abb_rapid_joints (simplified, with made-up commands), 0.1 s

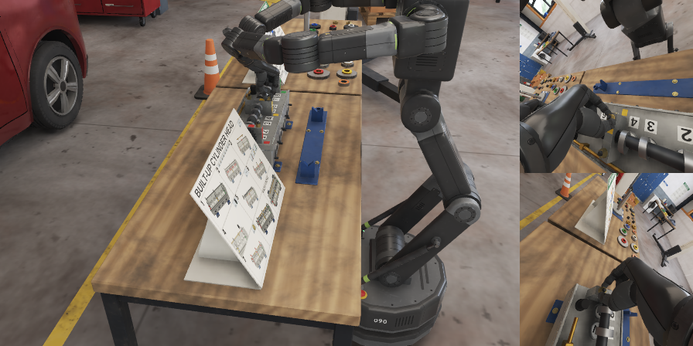R joints 86 10 -101 63 74 -111 152, 530 -141 188, 1 0 -100, -16 -99 0, 1, tips 15 35 124, 17 58 126, 7 45 63, -10 43 56, -22 42 51. L joints 83 18 -95 63 125 -85 -99, 461 50 189, 0 -1 -100, 76 65 0, 1, tips 17 -35 124, 16 -57 126, 7 -46 63, -10 -43 56, -22 -42 51. Torso joints 392. Base. Camera 190 1529 860, 17 -82 -55, -98 -19 -1
T_ROB_R: MoveAbsJ [86.0,10.2,-100.7,63.3,74.0,-110.6,151.6], v10, fine, tool0;
T_ROB_R: g_MoveTo 0.8;
T_ROB_R: Set_thumb [15.2,35.3,124.2];
T_ROB_R: Set_index [16.5,57.7,125.6];
T_ROB_R: Set_middle [6.8,44.7,62.7];
T_ROB_R: Set_ring [-10.4,43.2,55.6];
T_ROB_R: Set_little [-22.1,42.2,50.7];
T_ROB_L: MoveAbsJ [83.4,18.2,-95.2,63.4,124.9,-84.6,-98.8], v10, fine, tool0;
T_ROB_L: g_MoveTo 1.4;
T_ROB_L: Set_thumb [17.4,-35.1,124.4];
T_ROB_L: Set_index [16.0,-57.5,126.1];
T_ROB_L: Set_middle [6.5,-45.5,63.0];
T_ROB_L: Set_ring [-10.4,-43.0,55.6];
T_ROB_L: Set_little [-22.2,-42.3,50.8];
Set_torso [391.6];
Set_base [0.0,0.0,0.0];

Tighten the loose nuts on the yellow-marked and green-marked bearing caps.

T_ROB_R: MoveAbsJ [86.2,10.9,-101.0,64.8,73.3,-109.8,149.4], v60, fine, tool0;
T_ROB_R: g_MoveTo 0.3;
T_ROB_R: Set_thumb [14.2,35.3,124.2];
T_ROB_R: Set_index [16.5,56.7,125.6];
T_ROB_R: Set_middle [6.8,44.8,63.4];
T_ROB_R: Set_ring [-10.8,42.8,55.2];
T_ROB_R: Set_little [-21.7,42.2,50.7];
T_ROB_L: MoveAbsJ [83.3,19.3,-95.1,64.7,124.9,-82.9,-96.5], v60, fine, tool0;
T_ROB_L: g_MoveTo 0.2;
T_ROB_L: Set_thumb [18.4,-35.1,124.4];
T_ROB_L: Set_index [15.9,-56.5,126.1];
T_ROB_L: Set_middle [6.5,-44.7,63.6];
T_ROB_L: Set_ring [-10.6,-43.3,55.5];
T_ROB_L: Set_little [-21.8,-42.2,50.7];
